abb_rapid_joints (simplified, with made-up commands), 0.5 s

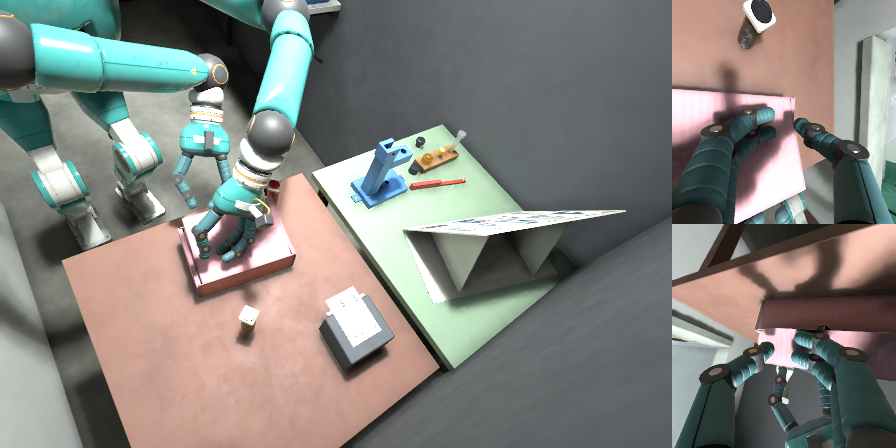R joints 142 11 -103 78 73 -99 29, 568 71 90, 59 -46 -67, 46 87 -19, 20, tips 0 -19 146, 12 19 147, -12 15 146. L joints 121 55 -80 76 -68 54 -60, 679 30 100, 17 -56 -81, -23 -82 51, 19, tips 0 19 145, 12 -18 147, -12 -16 146. Torso joints 218. Base. Camera 966 -129 727, -27 50 -82, 65 72 23
T_ROB_R: MoveAbsJ [142.1,10.9,-102.5,77.9,72.6,-99.1,29.0], v10, fine, tool0;
T_ROB_R: g_MoveTo 19.7;
T_ROB_R: Set_thumb [0.0,-19.3,145.8];
T_ROB_R: Set_index [11.5,19.5,147.4];
T_ROB_R: Set_middle [-11.5,15.4,145.6];
T_ROB_L: MoveAbsJ [121.1,55.3,-80.1,76.0,-68.3,53.9,-59.5], v10, fine, tool0;
T_ROB_L: g_MoveTo 19.3;
T_ROB_L: Set_thumb [0.0,19.4,145.5];
T_ROB_L: Set_index [11.5,-17.9,146.6];
T_ROB_L: Set_middle [-11.5,-16.0,146.1];
Set_torso [218.2];
Set_base [0.0,0.0,0.0];

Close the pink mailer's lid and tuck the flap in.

T_ROB_R: MoveAbsJ [145.0,15.8,-100.4,87.1,72.8,-96.4,24.7], v80, fine, tool0;
T_ROB_R: g_MoveTo 58.8;
T_ROB_R: Set_thumb [0.0,-36.9,145.8];
T_ROB_R: Set_index [11.5,36.5,146.6];
T_ROB_R: Set_middle [-11.5,44.3,146.4];
T_ROB_L: MoveAbsJ [121.3,52.5,-78.3,69.2,-64.8,58.1,-63.8], v60, fine, tool0;
T_ROB_L: g_MoveTo 22.2;
T_ROB_L: Set_thumb [0.0,19.2,145.4];
T_ROB_L: Set_index [11.5,-17.2,146.4];
T_ROB_L: Set_middle [-11.5,-21.5,147.8];
